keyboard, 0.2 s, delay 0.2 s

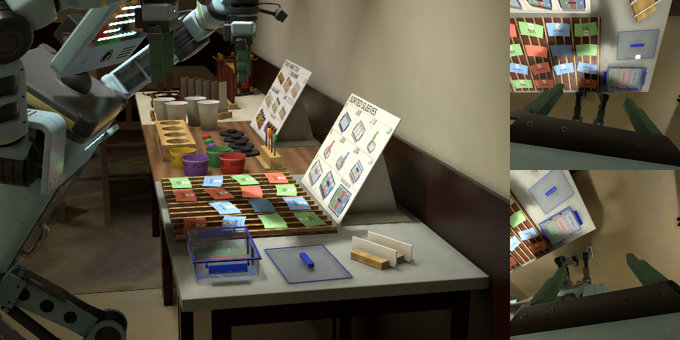R -169 183 1459, 0 100 0, -6 0 -100, 110. L -26 238 1829, 0 100 0, -6 0 -100, 110. Base. Camera 625, 0 25 97, 100 0 0

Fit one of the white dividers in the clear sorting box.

B 30 -16 -6.1
